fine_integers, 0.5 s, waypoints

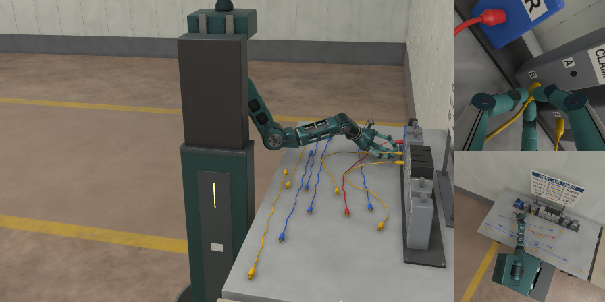R 286 -585 47, -1 -91 -41, -87 -20 46, 7, tips 0 -11 152, 12 7 152, -10 6 152. Base. Camera -1620 -494 874, 87 27 -40, 28 -96 -4
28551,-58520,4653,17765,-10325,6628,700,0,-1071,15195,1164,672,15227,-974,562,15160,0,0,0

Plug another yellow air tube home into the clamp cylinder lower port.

28492,-60393,4719,17749,-10324,6628,317,0,603,14224,-1101,-636,13712,1062,-630,13753,0,0,2
